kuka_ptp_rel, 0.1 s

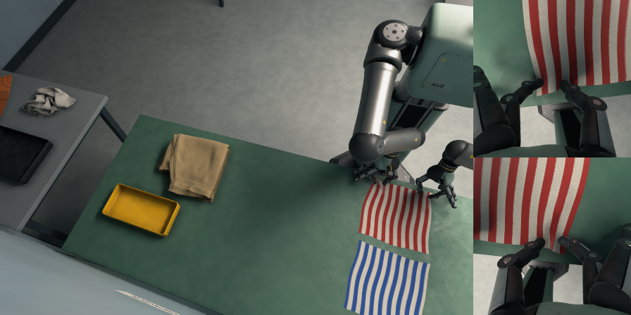R joints 77 2 -137 127 -70 -59 -61, 291 -80 18, 39 7 -92, 17 -99 0, 20, tips 0 -21 145, 23 103 129, 0 17 146, -23 102 129. L joints 73 13 -133 129 -70 -64 -72, 289 102 18, 38 -7 -92, -18 -98 0, 25, tips 0 21 145, 23 -103 129, 0 -22 147, -23 -102 129. Torso joints 822. Base. Camera 951 -360 1280, -41 -24 -88, -34 94 -10

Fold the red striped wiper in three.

R: PTP_REL {A1 -0.14, A2 -0.32, A3 0.15, A4 -0.11, A5 -0.49, A6 0.11, A7 0.52}
R: GRIP(11.8)
R: SET_middle({middle_x 0.0, middle_y -1.1, middle_z 0.0})
L: PTP_REL {A1 -0.11, A2 -0.24, A3 0.16, A4 -0.03, A5 -0.55, A6 0.06, A7 0.55}
L: GRIP(15.7)
L: SET_thumb({thumb_x 0.0, thumb_y -1.1, thumb_z -0.2})
L: SET_middle({middle_x 0.0, middle_y 1.4, middle_z 0.3})
